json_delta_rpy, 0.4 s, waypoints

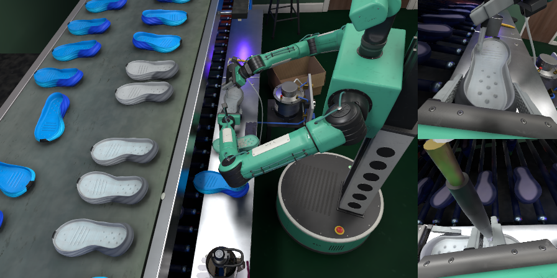R 658 -132 805, 73 31 -61, 39 -92 0, 15. L 595 -46 721, 25 -88 -40, -96 -27 -1, 93. Base. Camera 152 981 1920, 32 -53 -78, -92 -38 -11

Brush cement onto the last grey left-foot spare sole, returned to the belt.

{"right": {"position": {"x": -48.8, "y": -68.0, "z": -0.9}, "rotation": {"roll": -0.9, "pitch": -0.4, "yaw": -0.2}, "grip": 0.00}, "left": {"position": {"x": 0.1, "y": -0.1, "z": -0.1}}}
